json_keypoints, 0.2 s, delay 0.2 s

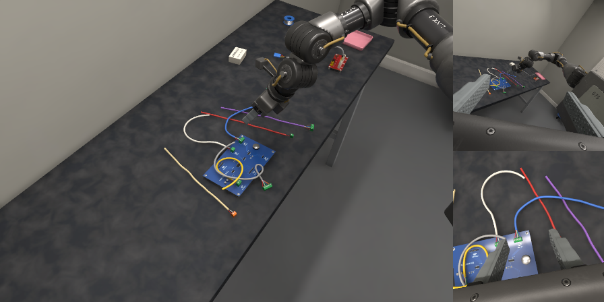R 358 -647 109, 34 -34 -87, -71 -70 0, 60. L 477 116 468, -17 -98 -7, -94 14 31, 110. Camera 617 120 832, -16 -65 -74, -98 19 4
{"right": {"points": [316.4, -605.6, 214.1, 386.2, -618.7, 109.5, 329.2, -675.1, 109.2]}, "left": {"points": [496.7, 234.3, 475.9, 415.5, 125.3, 487.8, 537.8, 107.4, 447.3]}}

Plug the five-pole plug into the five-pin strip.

{"right": {"points": [314.2, -606.5, 220.1, 383.5, -619.9, 115.1, 326.3, -676.1, 115.2]}, "left": {"points": [497.6, 234.2, 475.9, 416.4, 125.2, 487.7, 538.7, 107.3, 447.3]}}
